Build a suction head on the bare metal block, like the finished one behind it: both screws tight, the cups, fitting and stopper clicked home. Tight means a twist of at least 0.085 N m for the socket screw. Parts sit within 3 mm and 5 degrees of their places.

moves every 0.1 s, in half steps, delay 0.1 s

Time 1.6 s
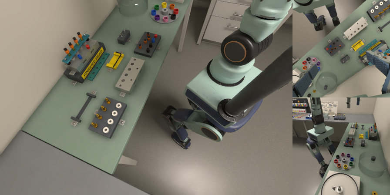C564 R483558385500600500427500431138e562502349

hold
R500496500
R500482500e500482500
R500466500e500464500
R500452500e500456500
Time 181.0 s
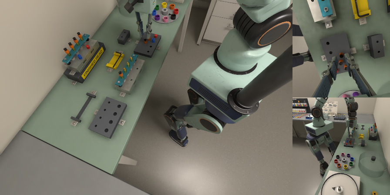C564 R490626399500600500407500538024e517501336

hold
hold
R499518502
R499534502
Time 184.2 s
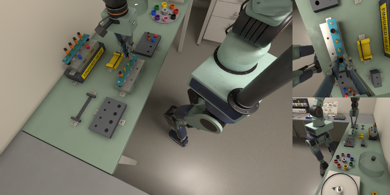C564 R472615356500600500407500538013e530498310

R479502444
R489502472
hold
hold
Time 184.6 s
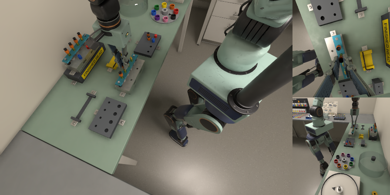C564 R469615346500600500407500538013e532500305

hold
hold
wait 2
R500506500
R500514500
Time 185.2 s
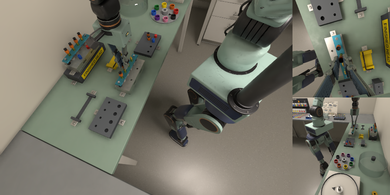C564 R469615346500600500407500538013e532500305

R498526499
R500530500
R500522500
R500520500
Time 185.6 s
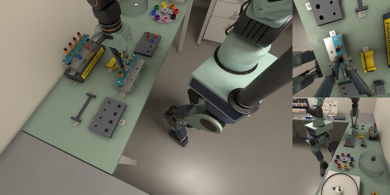C564 R469619346500600500407500538013e530501305

hold
hold
R500524500
R500530500e484516489
R500532500e484516489
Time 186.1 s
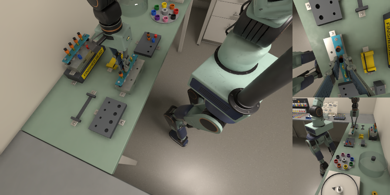C564 R469619346499600500407500538013e529501305

Re487512494
hold
hold
R500522500
R500512500
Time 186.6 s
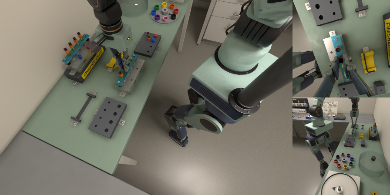C564 R469619346499600500407499538013e529502305

R500504500
R500498500
R500496500
hold
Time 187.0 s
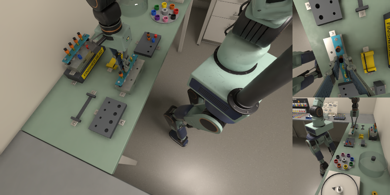C564 R469619346500600500407500538013e530502305

hold
R500496500500500500511
hold
hold
hold
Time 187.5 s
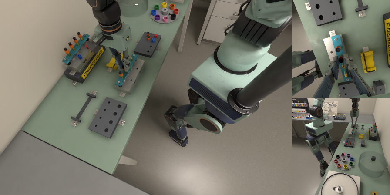C564 R469619346500600500407500538021e530501305

R500490500
R500470500
R506462514
R515470540
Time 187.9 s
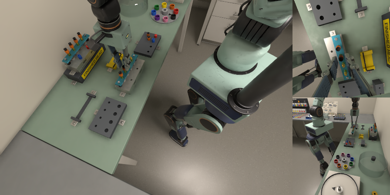C564 R468616346500600500407500538024e532500305

R526482568
R534494591
R537500601e484492541
R538500605
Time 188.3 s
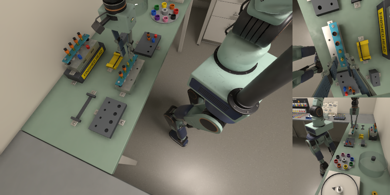C564 R474611359500600500407500538024e533496312

R539500603
R540500605
R539500603
R539500603
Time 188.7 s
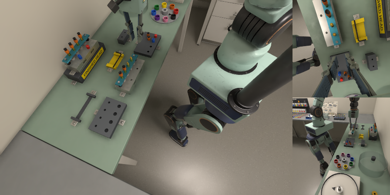C564 R482611382500600499407500538024e528495323

R537502602e471510550
R536506598e468514551
R530522582e469518549
R522548554e465524542
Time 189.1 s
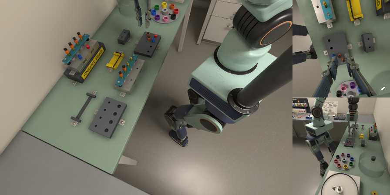C564 R491612404500600499407500538024e522497336

R511564528e464528531
R503566511e467526521
R499548502
R500522500
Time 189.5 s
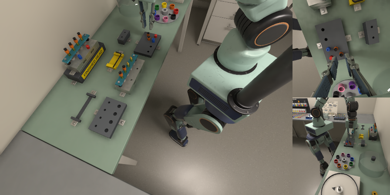C564 R494624411500600499407501538024e515503344

hold
hold
hold
R501518498
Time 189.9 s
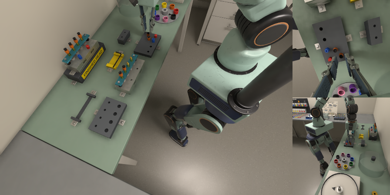C564 R494627412500600500407500538024e513504344

R501534498
R500536500
R500528500
R500516500
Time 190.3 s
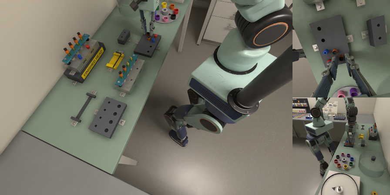C564 R494632411500600500407500538024e511506346

hold
R500500500
R500500500500500500476
R500500500
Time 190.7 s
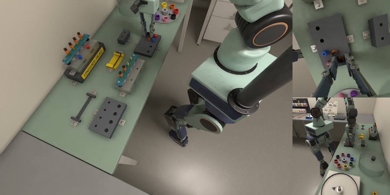C564 R494634411500600500407500538024e510507347

hold
hold
hold
hold
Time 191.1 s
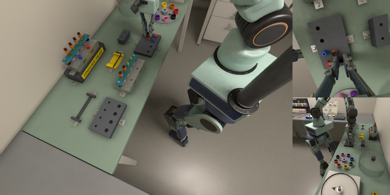C564 R494634411500600500407500538014e510507347

hold
hold
R500472500
R500442500
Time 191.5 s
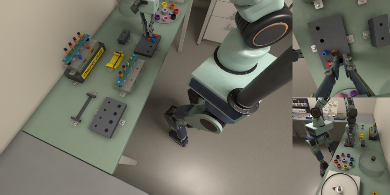C564 R494634411500600500407501538013e510507347

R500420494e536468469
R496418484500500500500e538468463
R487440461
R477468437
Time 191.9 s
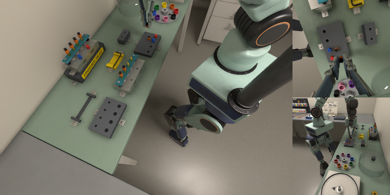C564 R493617409499600500407499538013e518500341

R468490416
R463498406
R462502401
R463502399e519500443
